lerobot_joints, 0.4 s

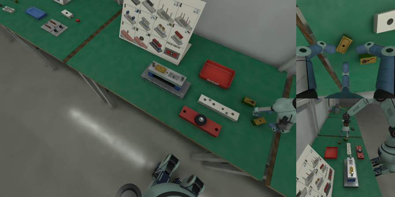R joints 3 23 99 1 47 -60, 479 -24 852, 0 0 -100, 55 83 0, 48, tips 0 -32 133, 27 16 133, -28 16 133. Torso joints 180. Base. Camera 22 250 1406, 30 27 -91, 67 -74 0
{"j1.pos": 2.9, "j2.pos": 23.4, "j3.pos": 99.3, "j4.pos": 1.0, "j5.pos": 46.6, "j6.pos": -59.8, "grip.pos": 34, "thumb_x.pos": 0.0, "thumb_y.pos": -32.4, "thumb_z.pos": 133.3, "index_x.pos": 27.5, "index_y.pos": 16.2, "index_z.pos": 132.9, "middle_x.pos": -27.8, "middle_y.pos": 16.3, "middle_z.pos": 133.1, "t1.pos": 180.0, "forward.pos": 0.0, "left.pos": 0.0, "turn_left.pos": 0.0}

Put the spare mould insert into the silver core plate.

{"j1.pos": 3.0, "j2.pos": 23.5, "j3.pos": 99.8, "j4.pos": 1.0, "j5.pos": 46.1, "j6.pos": -60.5, "grip.pos": 34, "thumb_x.pos": 0.0, "thumb_y.pos": -33.3, "thumb_z.pos": 133.7, "index_x.pos": 27.5, "index_y.pos": 16.0, "index_z.pos": 132.6, "middle_x.pos": -27.4, "middle_y.pos": 16.4, "middle_z.pos": 133.0, "t1.pos": 180.0, "forward.pos": 0.1, "left.pos": 0.0, "turn_left.pos": 0.0}
